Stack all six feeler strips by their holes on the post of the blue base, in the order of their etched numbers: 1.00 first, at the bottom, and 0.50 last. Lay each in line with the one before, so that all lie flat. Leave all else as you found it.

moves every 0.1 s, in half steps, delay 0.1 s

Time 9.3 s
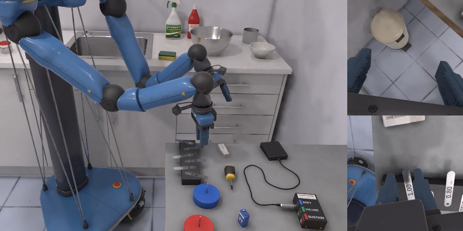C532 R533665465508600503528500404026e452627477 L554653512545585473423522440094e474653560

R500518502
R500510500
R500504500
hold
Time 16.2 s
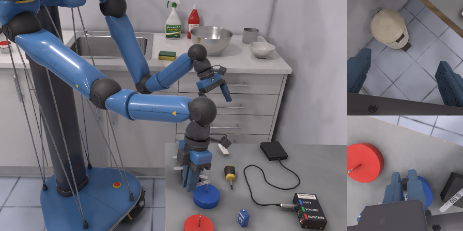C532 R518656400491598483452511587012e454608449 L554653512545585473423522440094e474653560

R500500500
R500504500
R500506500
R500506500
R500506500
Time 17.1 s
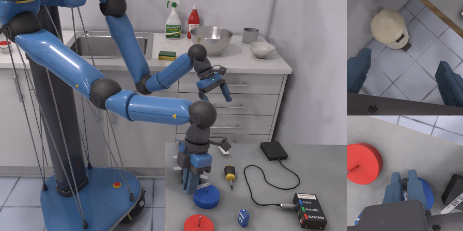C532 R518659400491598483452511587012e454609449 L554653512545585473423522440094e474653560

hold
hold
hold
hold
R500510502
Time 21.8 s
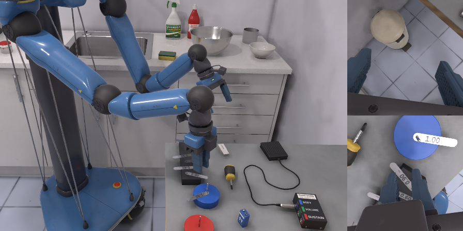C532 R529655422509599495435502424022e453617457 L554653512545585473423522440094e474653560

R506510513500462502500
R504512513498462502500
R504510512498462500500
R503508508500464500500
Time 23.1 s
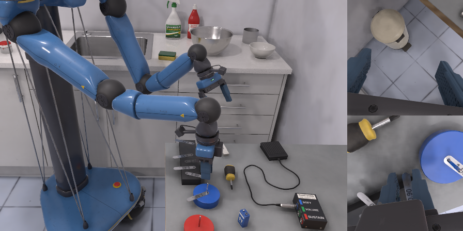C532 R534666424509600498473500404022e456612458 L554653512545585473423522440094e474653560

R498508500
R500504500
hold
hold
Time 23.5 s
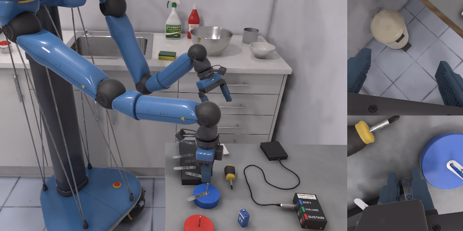C532 R534668424509600498473500404022e456613458 L554653512545585473423522440094e474653560

R500498500500500500478
hold
hold
hold
hold
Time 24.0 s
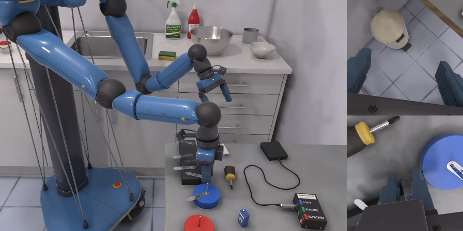C532 R535668424509600498473500404022e456613458 L554653512545585473423522440094e474653560

hold
hold
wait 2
R498492500
R498482500
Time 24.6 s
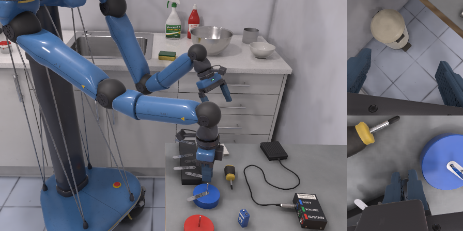C532 R535668424509600498473500404012e456613458 L554653512545585473423522440094e474653560

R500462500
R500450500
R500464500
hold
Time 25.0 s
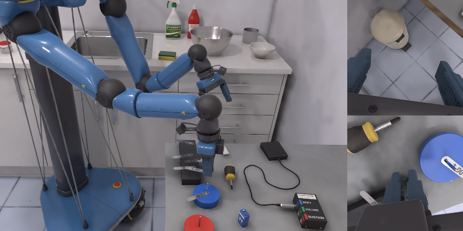C532 R535661424509600498473500404012e456612457 L554653512545585473423522440094e474653560

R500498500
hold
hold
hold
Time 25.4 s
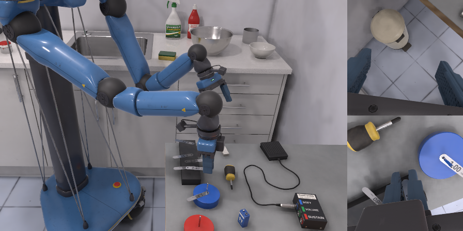C532 R535660424509600498473500404012e457611457 L554653512545585473423522440094e474653560

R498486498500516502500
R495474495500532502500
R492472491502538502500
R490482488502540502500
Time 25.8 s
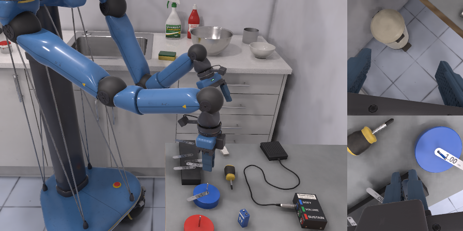C532 R534655423507600497455501411012e457610457 L554653512545585473423522440094e474653560

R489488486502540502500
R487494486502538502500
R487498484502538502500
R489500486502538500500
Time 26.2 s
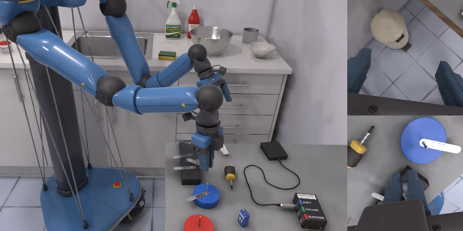C532 R532654420506600497433501426012e457609455 L554653512545585473423522440094e474653560

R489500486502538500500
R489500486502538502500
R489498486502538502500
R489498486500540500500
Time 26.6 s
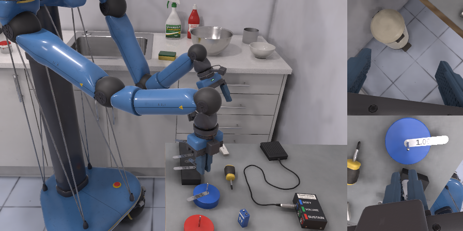C532 R529654417504600497412502452012e456608453 L554653512545585473423522440094e474653560

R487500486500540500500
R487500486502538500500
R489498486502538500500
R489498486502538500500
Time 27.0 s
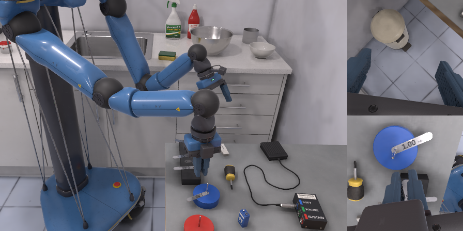C532 R527654413503600497402502480012e455609452 L554653512545585473423522440094e474653560

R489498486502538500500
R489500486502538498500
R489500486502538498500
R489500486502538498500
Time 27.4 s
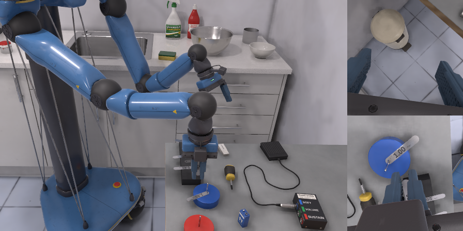C532 R524654410503600498401504509012e454610450 L554653512545585473423522440094e474653560

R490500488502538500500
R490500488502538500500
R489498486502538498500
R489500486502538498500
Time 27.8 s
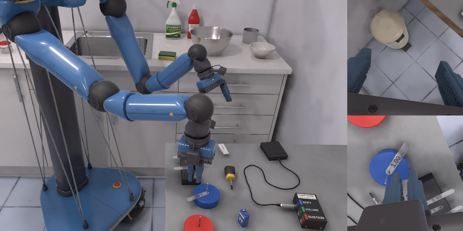C532 R522654407504600498408504538012e452610448 L554653512545585473423522440094e474653560

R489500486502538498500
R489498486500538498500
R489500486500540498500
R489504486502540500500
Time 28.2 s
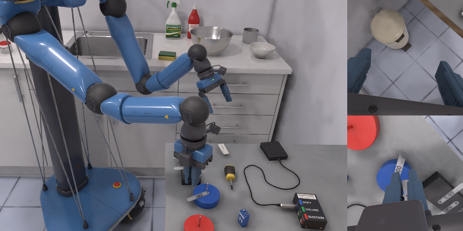C532 R520654404505600497423505564012e451612447 L554653512545585473423522440094e474653560

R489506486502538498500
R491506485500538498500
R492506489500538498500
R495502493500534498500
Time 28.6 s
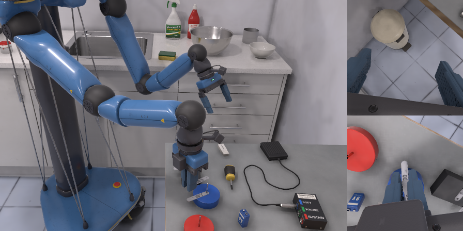C532 R518656401505600497445506583012e449613446 L554653512545585473423522440094e474653560

R497502496500522498500
hold
hold
hold
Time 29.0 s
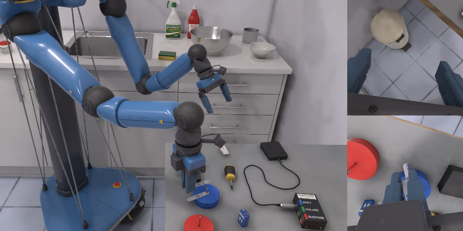C532 R518656400506600496454506588012e449613446 L554653512545585473423522440094e474653560

R500502500
R500506500
R500506502
R498506502
R500506500
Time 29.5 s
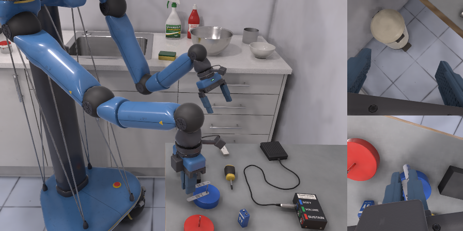C532 R518657400506600496453506588012e449614446 L554653512545585473423522440094e474653560

R500506500
R500506500
R500508500
R500506500
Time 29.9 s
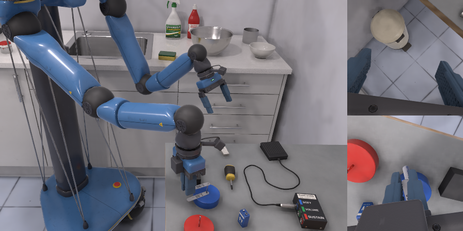C532 R518659400506600496453506588012e449614446 L554653512545585473423522440094e474653560

hold
hold
hold
R498512500
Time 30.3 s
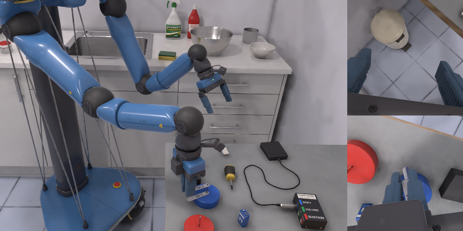C532 R518660400506600496453506588012e449614446 L554653512545585473423522440094e474653560

R498524500
R500528500
R500526500
R498520500
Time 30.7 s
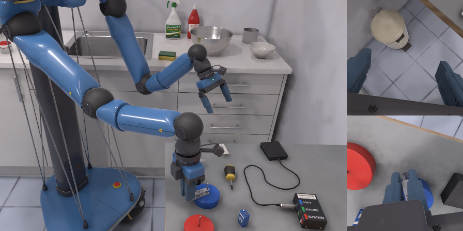C532 R518664400506600496453506588012e448615446 L554653512545585473423522440094e474653560

R500512500500500500514
hold
hold
hold
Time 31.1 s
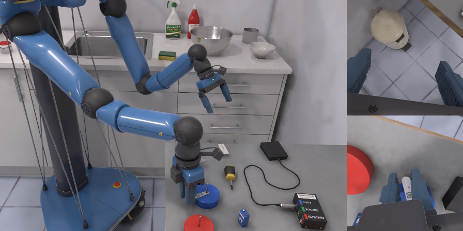C532 R518667400506600496453506588026e448615446 L554653512545585473423522440094e474653560

hold
hold
R498474502
R498450502500498500500
R503448506500484500500
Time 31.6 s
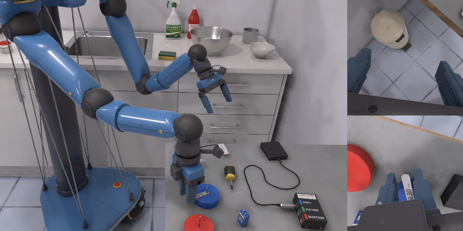C532 R518663400506600496453506588026e448615446 L554653512545585473423522440094e474653560

R504460513498468502500
R505476519498462502500
R506490521498462500500
R506498523500462500500
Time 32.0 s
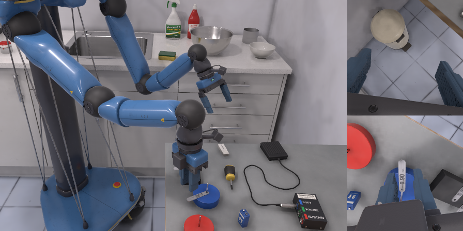C532 R519656403505600496434506575026e449614447 L554653512545585473423522440094e474653560

R506500523500460500500
R506500521498460500500
R504498522498462502500
R506498523498462502500
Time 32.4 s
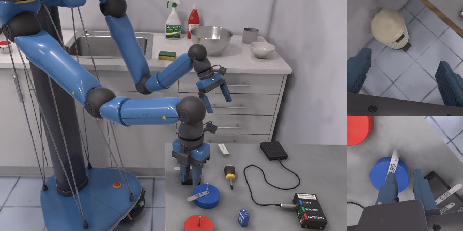C532 R520656409506600497413507549026e450617450 L554653512545585473423522440094e474653560

R506500523498462500500
R506500523498462500500
R504500524500462500500
R506498523500462500500
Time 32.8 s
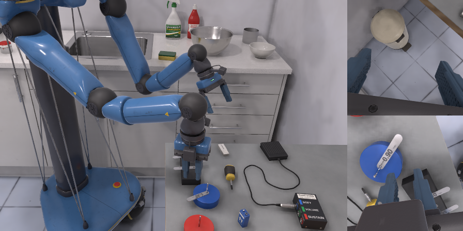C532 R521656414506600497403507525026e450618452 L554653512545585473423522440094e474653560

R506500521498462500500
R506500521498462500500
R506500523498462500500
R506498523498462500500
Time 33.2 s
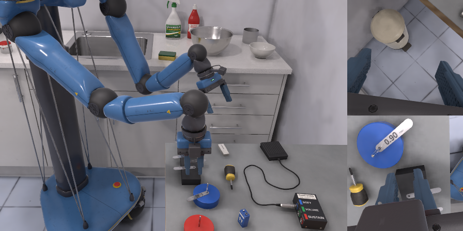C532 R523656419507600498401507492026e450620455 L554653512545585473423522440094e474653560

R506498523498460500500
R506500523498460500500
R504500522498462500500
R504500522498462500500
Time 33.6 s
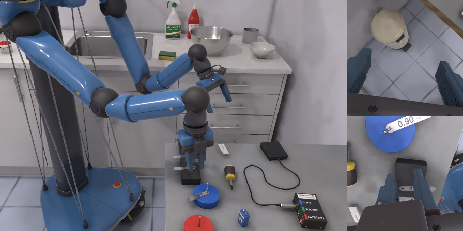C532 R524656424507600499407506463026e451621457 L554653512545585473423522440094e474653560

R506498523498462500500
R506498523498462500500
R506500523498462500500
R506500523500462498500
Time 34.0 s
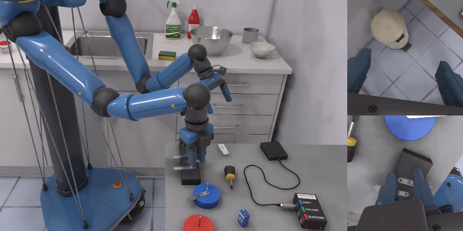C532 R525656428507600499420505440026e451621459 L554653512545585473423522440094e474653560

R506498523500462498500
R506498521498462500500
R506500521498462500500
R506500523498462500500
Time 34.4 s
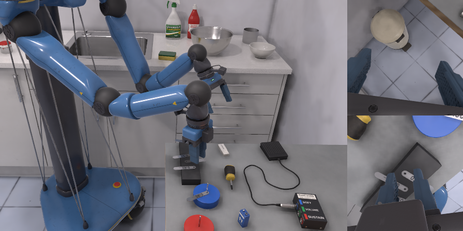C532 R527656433508600500441505419026e452622461 L554653512545585473423522440094e474653560

R506500523498462500500
R506500523498462498500
R504500524498462498500
R504502522498462498500
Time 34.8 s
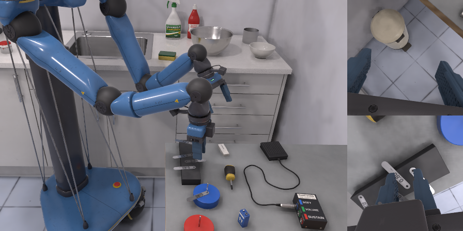C532 R528656439508600501471503404026e452623464 L554653512545585473423522440094e474653560

R506504521498460498500
R506508523498460500500
R506512521498462500500
R505510515498462498500
